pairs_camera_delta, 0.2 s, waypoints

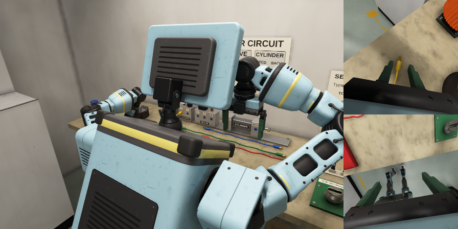R 239 54 792, 7 91 40, 79 20 -59, 110. L -283 57 1414, -45 82 37, 3 -40 92, 40. Base. Camera 647, -7 -91 -40

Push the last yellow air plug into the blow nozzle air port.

L: position x=+1 y=+11 z=+4 rotation rx=+0.0 ry=+0.1 rz=+0.0 | base forward=+0 left=+0 turn_left=+0.0
